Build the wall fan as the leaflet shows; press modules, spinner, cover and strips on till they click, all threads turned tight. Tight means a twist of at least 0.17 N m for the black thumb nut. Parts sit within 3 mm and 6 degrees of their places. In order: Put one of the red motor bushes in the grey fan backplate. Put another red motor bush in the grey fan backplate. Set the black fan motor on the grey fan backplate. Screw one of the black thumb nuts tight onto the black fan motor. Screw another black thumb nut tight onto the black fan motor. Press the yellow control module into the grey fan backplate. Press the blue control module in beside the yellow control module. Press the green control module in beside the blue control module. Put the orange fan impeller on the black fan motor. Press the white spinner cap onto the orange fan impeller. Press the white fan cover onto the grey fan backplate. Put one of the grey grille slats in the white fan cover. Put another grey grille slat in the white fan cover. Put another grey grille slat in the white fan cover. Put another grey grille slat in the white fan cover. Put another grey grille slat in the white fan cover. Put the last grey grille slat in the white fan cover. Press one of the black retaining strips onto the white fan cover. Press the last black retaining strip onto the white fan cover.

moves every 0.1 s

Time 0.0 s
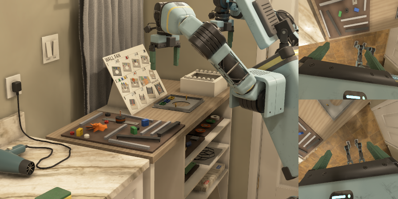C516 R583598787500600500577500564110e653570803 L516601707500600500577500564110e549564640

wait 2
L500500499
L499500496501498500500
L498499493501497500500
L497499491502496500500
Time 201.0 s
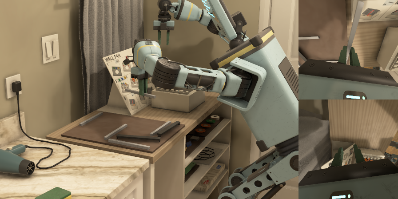C516 R521613897499600500599501489032e594583898 L495643767500600500569500572011e517605693

L520471536500523500500
L523478540500526500500e493484536
L525486543500528500500e494486538
L525492545500529500500e494492541
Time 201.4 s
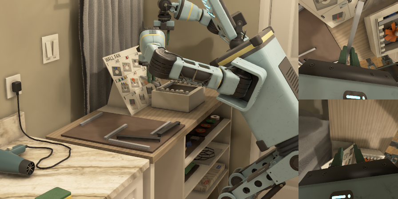C516 R521613897499600500599501489032e594583898 L505635785500600499592500539011e513598708

L526498545501529500500e495496542
L526503545501528500500e497498542
L525508545501528500500e499500543
L525511544501529500500
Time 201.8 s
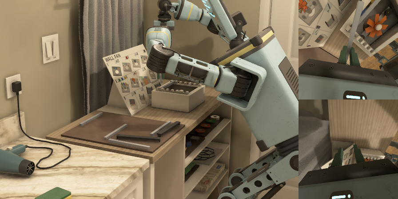C516 R521613897499600500599501489032e594583898 L516637805500600500600500497011e512597727

L524514542501528500500
L523515540500525500500
L520517534500521500500
L516517526501517500500
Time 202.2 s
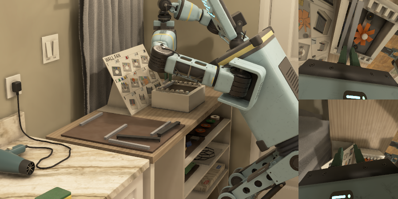C516 R521613897499600500599501489032e594583898 L525644821500600499592500462011e513601745

L510517517501512500500
L505514510500507500500e502503509
L502509505500503500500e501501504
hold
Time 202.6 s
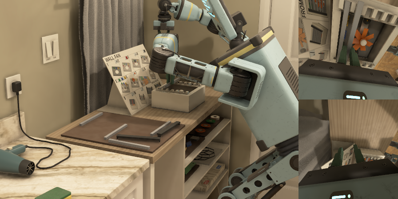C516 R521613897499600500599501489032e594583898 L527649825500600500588500453011e514603750

hold
hold
L501500500501500500500
L501501500
L501503500502500499500
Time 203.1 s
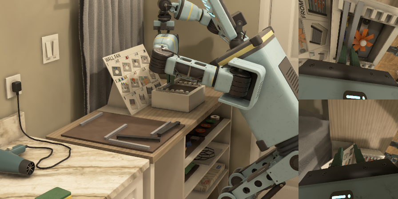C516 R521613897499600500599501489032e594583898 L528649825500600501588500453011e514604749

L500504500503499498500
L500504499503499498500
L500505499
L500504499
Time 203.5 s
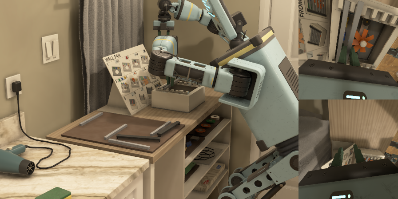C516 R521613897499600500599501489032e594583898 L528651825502600504589500454011e512606747

L499502499
L499501499499500500500
L499502499498500501500
L500503500497500502500
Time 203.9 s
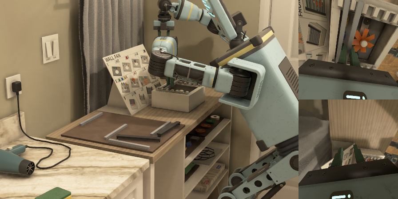C516 R521613897499600500599501489032e594583898 L527652825502600503589500454011e512606747

L501504500497500502500
L501503501
hold
L500501500
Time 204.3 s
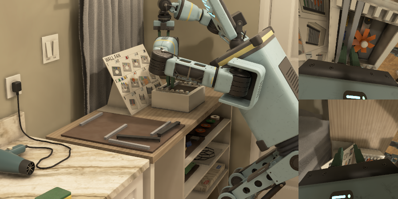C516 R521613897499600500599501489032e594583898 L528652825500600500589500454011e513606749

hold
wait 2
L500500500500500500510
L500500500500500500504
hold
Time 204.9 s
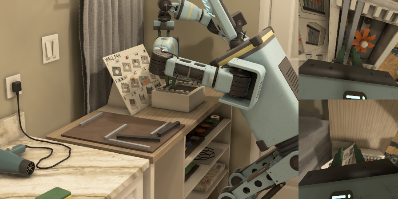C516 R521613897499600500599501489032e594583898 L528652825500600500589500454018e513606749

hold
hold
hold
hold
L500491500
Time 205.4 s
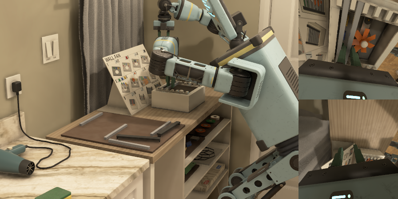C516 R521613897499600500599501489032e594583898 L528652825500600500589500454015e513606749

L499483498500500499511
L494480489
L487484478
L480490466e493496465
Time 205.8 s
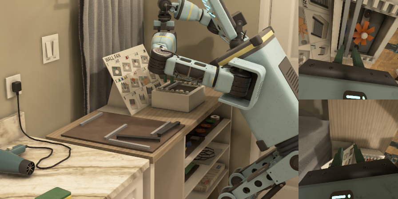C516 R521613897499600500599501489032e594583898 L524645818501600500589500454026e512603745

L475497458e493498458
L474500455
L474502455
L474503454
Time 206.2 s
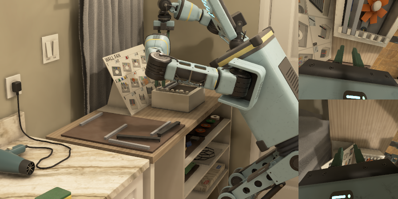C516 R521613897499600500599501489032e594583898 L513645799501600500589500454026e510604725

L474504454
L473504454500499500500e505504455
L473505455
L474505455
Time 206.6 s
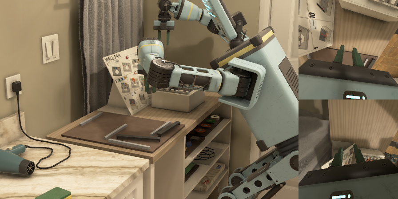C516 R521613897499600500599501489032e594583898 L501647779501600501589500454026e512607706

L474506455
L474506454
L474506455
L474507455e514506469
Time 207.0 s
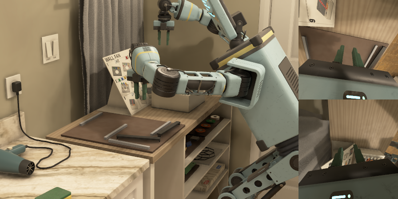C516 R521613897499600500599501489032e594583898 L490649759501600501589499454026e517612690

L474508455e514505472
L474508455e513505476
L474509455499499501500e513506478
L474509455e512505480
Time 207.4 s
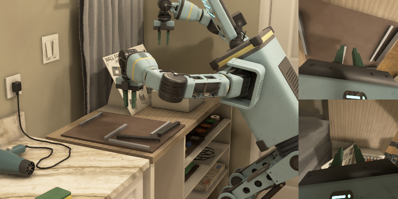C516 R521613897499600500599501489032e594583898 L479653739501600500589500455026e523614679

L475510456e511505483
L475512457
L476513459
L479513464
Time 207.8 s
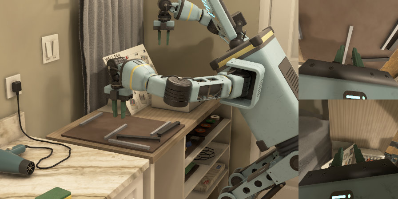C516 R521613897499600500599501489032e594583898 L468658720501600500589499455026e527617673

L484513471
L489513480
L493513488
L496508494
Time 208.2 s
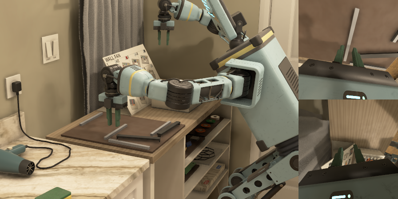C516 R521613897499600500599501489032e594583898 L464664713501600500589499455026e528619671

hold
hold
hold
L501505500
L501510500
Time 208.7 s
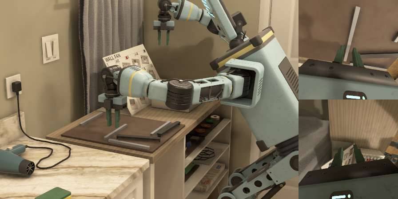C516 R521613897499600500599501489032e594583898 L464665713500600500589500455026e528619671

L501513500
L501513500
L501512500
L500510500
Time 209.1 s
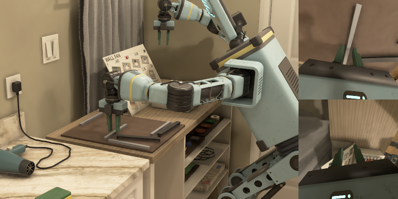C516 R521613897499600500599501489032e594583898 L464670713500600500589500455026e529621671

L500506500
L500503500
L500501500
hold
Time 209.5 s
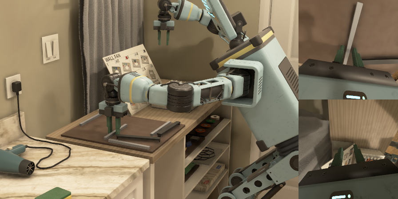C516 R521613897499600500599501489032e594583898 L464672713500600500589500455026e529622670

L500500500500499500474
hold
hold
hold
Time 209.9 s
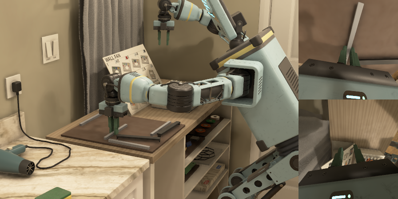C516 R521613897499600500599501489032e594583898 L464672713500600500590500456011e529622670

hold
hold
L502492502e500495500
L504484507e499492501
L510480516
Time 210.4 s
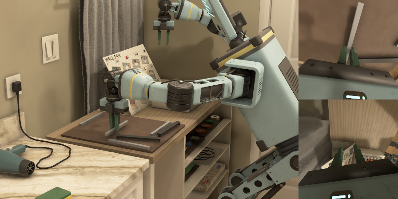C516 R521613897499600500599501489032e594583898 L466668715500600500590500456011e529620670

L515479524500501500500
L521479533
L525481539
L527483542
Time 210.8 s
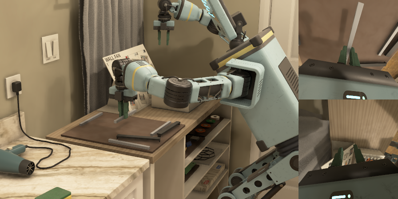C516 R521613897499600500599501489032e594583898 L475659730500600500589500455011e527618673

L527485543e490491513
L527487543
L527487543
L528489543
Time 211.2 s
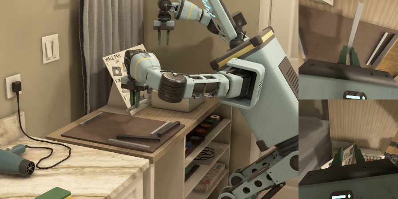C516 R521613897499600500599501489032e594583898 L487653748500600499590500455011e522614680

L527489543
L528490544e487490527
L528490544e487488530
L528491544501501499500e487491534
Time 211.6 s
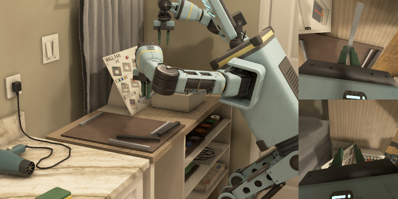C516 R521613897499600500599501489032e594583898 L499649767500600500589500455011e516611692

L528492544e488492536
L527493543e490489539
L528493543500500500500
L528494544
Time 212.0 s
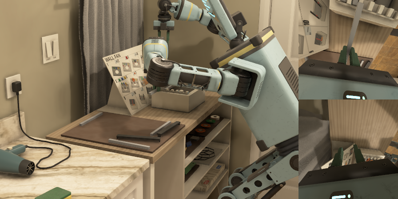C516 R521613897499600500599501489032e594583898 L511646786500600500589500455011e511606708

L528495544
L528496544e499490544
L528497544
L527498543
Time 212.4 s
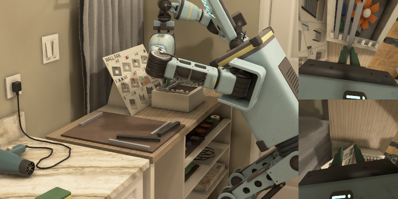C516 R521613897499600500599501489032e594583898 L523644806500600500589500455011e510603728

L526500541501501500500
L523503536
L519505529e507497530
L513509520500500500500
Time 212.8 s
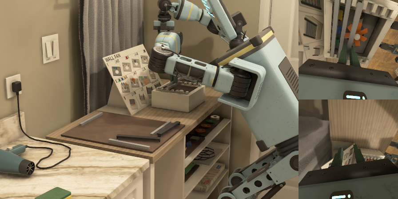C516 R521613897499600500599501489032e594583898 L532646820500600500589500454011e513602745

L507511511
L503508504
L501503501
L500500500
hold
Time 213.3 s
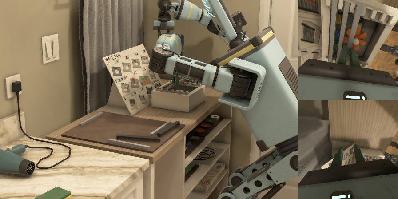C516 R521613897499600500599501489032e594583898 L534648822500600500589500454011e513603748

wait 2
L500501500
L500502501501500499500
L500503501503500499500
L500504500504500498500
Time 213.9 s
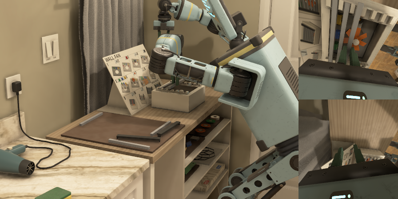C516 R521613897499600500599501489032e594583898 L534649823501600502589500454011e513604747

L500505500
L500505500501500499500
L500504499
L499502498
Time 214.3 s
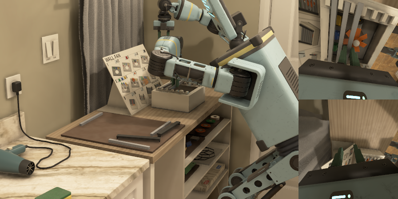C516 R521613897499600500599501489032e594583898 L534651822503600504589500454011e512606746

L499502498499500501500
L499502499498500501500
L500503500497500502500
L500504500497500502500
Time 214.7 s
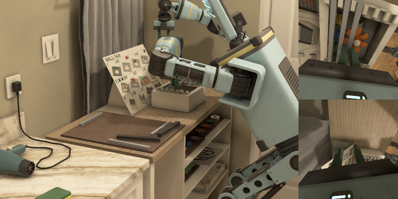C516 R521613897499600500599501489032e594583898 L533652822501600502589500454011e512605747

hold
L500501501
hold
hold
hold
